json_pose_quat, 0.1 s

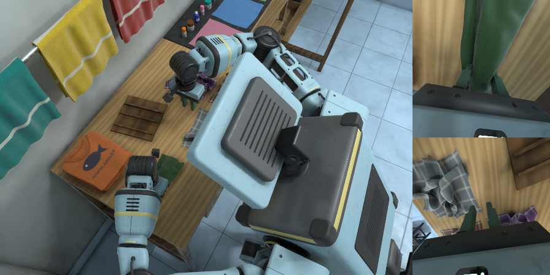R 551 -179 885, -1 -1 -100, 100 -7 -1, 24. L 530 144 814, 1 -1 -100, -100 2 -1, 40. Base. Camera 217 372 1811, 21 -43 -88, -91 -41 -2
{"right": {"position": [0.551, -0.179, 0.885], "rotation": [0.000, -0.733, -0.681, 0.004], "gripper": 0.024}, "left": {"position": [0.530, 0.144, 0.814], "rotation": [0.001, -0.701, 0.713, -0.005], "gripper": 0.040}, "base": [0.000, 0.000, 0.000]}

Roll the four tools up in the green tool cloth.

{"right": {"position": [0.551, -0.179, 0.886]}, "left": {"gripper": 0.038}}
